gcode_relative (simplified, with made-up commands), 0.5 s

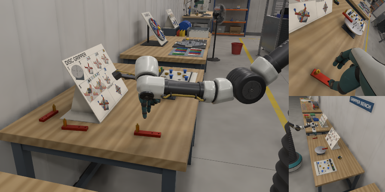R 548 -340 920, 0 -1 -100, -22 -98 1, 36, tips 15 21 124, 24 72 126, 6 73 125, -10 40 66, -21 39 60. Base. Camera 629 536 1327, -8 -93 -36, -100 8 1

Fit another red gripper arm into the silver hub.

G91 G1 X-0.1 Y0.8 Z-33.4 A0.2 B-0.2 C-2.0 S36.1
